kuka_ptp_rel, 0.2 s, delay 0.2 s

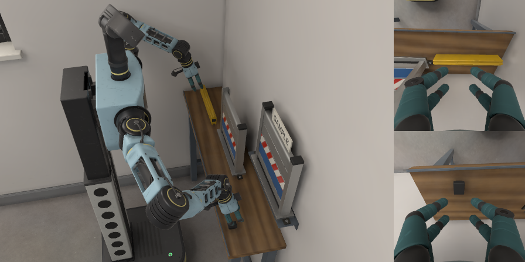R joints 78 81 -118 123 43 -48 -26, 395 -330 87, 34 -1 -94, 4 100 0, 40, tips 18 -28 131, 19 28 131, -19 27 131, -19 -27 131. L joints 72 98 -91 130 67 -58 -51, 391 377 192, 32 0 -95, -1 100 0, 38, tips 19 27 131, 19 -27 131, -19 -28 131, -19 27 131. Torso joints 761. Base. Camera 111 -1089 1309, 13 71 -69, 98 -20 -1

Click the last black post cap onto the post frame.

R: PTP_REL {A1 -0.62, A2 2.83, A3 -0.18, A4 0.96, A5 -0.88, A6 0.57, A7 0.28}
R: GRIP(39.2)
L: GRIP(38.1)
SET_base({forward 0.0, left 0.0, turn_left 1.59})
